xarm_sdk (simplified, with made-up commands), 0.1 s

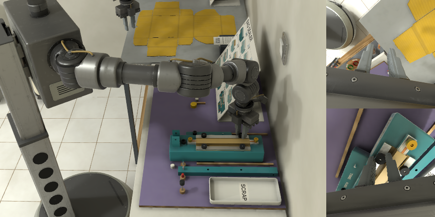R 576 -488 896, 0 0 -100, 18 -98 0, 21. L 511 340 985, 0 0 -100, 99 11 0, 28. Base. Camera -154 -1331 1973, 33 68 -65, 88 -48 -6
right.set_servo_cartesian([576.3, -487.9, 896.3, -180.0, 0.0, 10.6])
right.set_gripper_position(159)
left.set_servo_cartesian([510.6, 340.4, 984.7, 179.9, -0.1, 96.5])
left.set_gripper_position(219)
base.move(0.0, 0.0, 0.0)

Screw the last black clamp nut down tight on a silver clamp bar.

right.set_servo_cartesian([575.5, -488.2, 896.1, -180.0, 0.0, -15.9])
right.set_gripper_position(2)
left.set_servo_cartesian([510.4, 340.5, 984.7, 179.9, -0.1, 96.5])
